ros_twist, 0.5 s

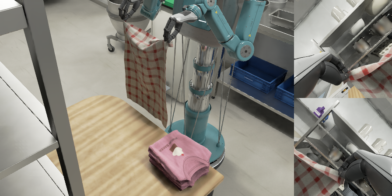R 459 -139 1273, 54 0 -84, 84 1 54, 0, tips 15 47 122, 20 54 124, 4 55 124. L 459 141 1273, 53 0 -85, -85 0 -53, 0, tips 16 -42 123, 22 -57 125, 4 -56 125. Base. Camera 1268 903 1848, -53 -58 -62, -74 67 0

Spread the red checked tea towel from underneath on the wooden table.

right_twist: {linear: {x: 0.003, y: 0.001, z: 0.006}, angular: {x: 0.00, y: -0.01, z: 0.00}}
right_gripper: {position: 0.000}
right_thumb: {thumb_x: 0.000, thumb_y: 0.000, thumb_z: 0.000}
right_index: {index_x: 0.000, index_y: 0.000, index_z: 0.000}
right_middle: {middle_x: 0.000, middle_y: 0.000, middle_z: 0.000}
left_twist: {linear: {x: 0.004, y: 0.000, z: 0.008}, angular: {x: 0.01, y: -0.01, z: 0.00}}
left_gripper: {position: 0.000}
left_thumb: {thumb_x: 0.000, thumb_y: 0.000, thumb_z: 0.000}
left_index: {index_x: 0.000, index_y: 0.000, index_z: 0.000}
left_middle: {middle_x: 0.000, middle_y: 0.002, middle_z: -0.001}
cmd_vel: {linear: {x: 0.000, y: 0.000}, angular: {z: 0.000}}
